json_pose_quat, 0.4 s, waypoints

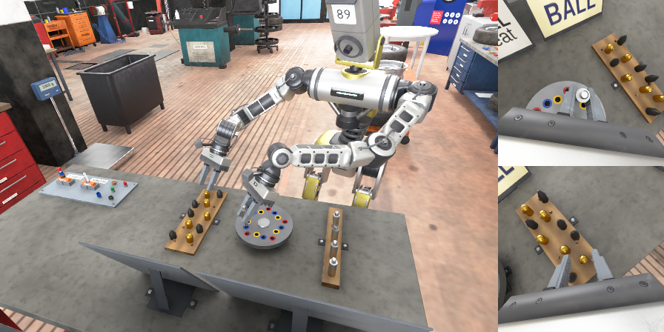R 549 -334 70, 56 -12 -82, -21 -98 0, 39. L 634 -108 98, 51 -29 -81, -49 -87 0, 19. Base. Camera 1109 260 680, -67 -48 -56, -55 83 -5
{"right": {"position": [0.549, -0.334, 0.070], "rotation": [0.032, 0.948, -0.103, 0.299], "gripper": 0.039}, "left": {"position": [0.634, -0.108, 0.098], "rotation": [0.077, 0.920, -0.240, 0.299], "gripper": 0.019}, "base": [0.000, 0.000, 0.000]}

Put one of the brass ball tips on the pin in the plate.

{"right": {"position": [0.550, -0.336, 0.064]}, "left": {"position": [0.634, -0.108, 0.090], "gripper": 0.000}}
